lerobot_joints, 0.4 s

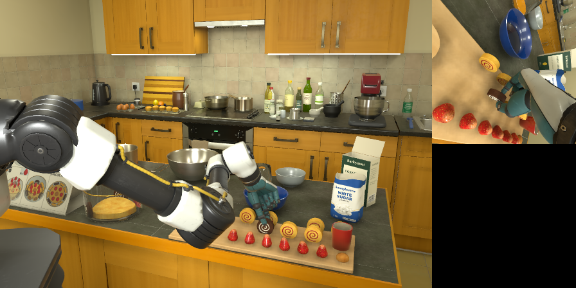R joints 14 49 76 20 -78 15, 394 -653 56, -37 -21 -90, 81 -54 -21, 9, tips 15 30 125, 15 65 125, 7 44 75, -10 40 66, -21 39 60. Torso joints 446. Base. Camera -592 -362 557, 96 -14 -25, -15 -99 -1
{"j1.pos": 14.5, "j2.pos": 49.3, "j3.pos": 76.1, "j4.pos": 19.9, "j5.pos": -78.3, "j6.pos": 14.9, "grip.pos": 10, "thumb_x.pos": 15.2, "thumb_y.pos": 29.9, "thumb_z.pos": 124.6, "index_x.pos": 15.0, "index_y.pos": 65.2, "index_z.pos": 125.3, "middle_x.pos": 6.5, "middle_y.pos": 43.7, "middle_z.pos": 74.6, "ring_x.pos": -9.8, "ring_y.pos": 40.0, "ring_z.pos": 65.9, "little_x.pos": -21.3, "little_y.pos": 39.1, "little_z.pos": 59.6, "t1.pos": 445.7, "forward.pos": 0.0, "left.pos": 0.0, "turn_left.pos": 0.0}

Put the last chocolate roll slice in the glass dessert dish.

{"j1.pos": 14.5, "j2.pos": 49.3, "j3.pos": 76.1, "j4.pos": 19.9, "j5.pos": -78.3, "j6.pos": 14.9, "grip.pos": 3, "thumb_x.pos": 15.2, "thumb_y.pos": 33.2, "thumb_z.pos": 124.7, "index_x.pos": 15.3, "index_y.pos": 61.5, "index_z.pos": 125.5, "middle_x.pos": 6.5, "middle_y.pos": 43.7, "middle_z.pos": 74.7, "ring_x.pos": -10.0, "ring_y.pos": 40.1, "ring_z.pos": 65.3, "little_x.pos": -21.2, "little_y.pos": 39.6, "little_z.pos": 58.9, "t1.pos": 445.7, "forward.pos": -0.1, "left.pos": 0.0, "turn_left.pos": 0.0}
